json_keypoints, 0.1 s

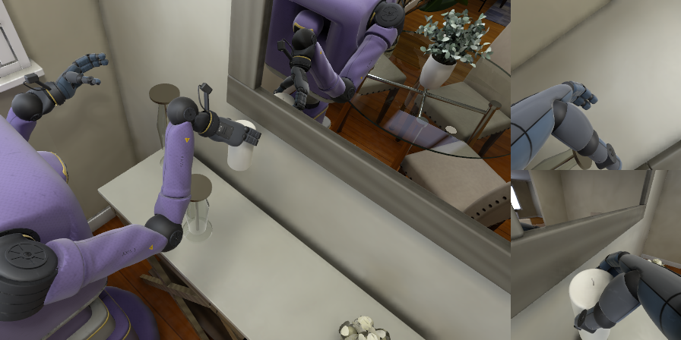R 620 -227 406, 61 18 -77, 28 -96 0, 65, tips 18 2 106, 26 82 106, 7 82 106. L 462 166 471, 73 -66 17, -67 -74 0, 83, tips 17 11 104, 26 -92 107, 7 -92 107. Camera 89 -651 1077, 53 36 -77, 65 -75 10
{"right": {"points": [547.2, -248.4, 498.2, 608.6, -186.2, 405.7, 632.4, -267.6, 405.6], "thumb": [17.5, 1.7, 106.0], "index": [26.3, 82.0, 106.5], "middle": [7.2, 82.0, 106.5]}, "left": {"points": [374.6, 245.0, 449.9, 428.0, 127.8, 470.4, 496.7, 203.9, 470.6], "thumb": [16.7, 10.8, 104.2], "index": [26.3, -91.7, 106.6], "middle": [7.2, -91.7, 106.6]}}

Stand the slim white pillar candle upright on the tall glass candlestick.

{"right": {"points": [545.7, -209.7, 526.3, 602.5, -147.7, 433.7, 629.6, -212.5, 433.7], "thumb": [19.5, 29.8, 104.0], "index": [26.3, 60.4, 104.4], "middle": [7.2, 69.4, 106.3]}, "left": {"points": [374.5, 245.5, 449.7, 427.9, 128.2, 470.3, 496.6, 204.4, 470.5]}}
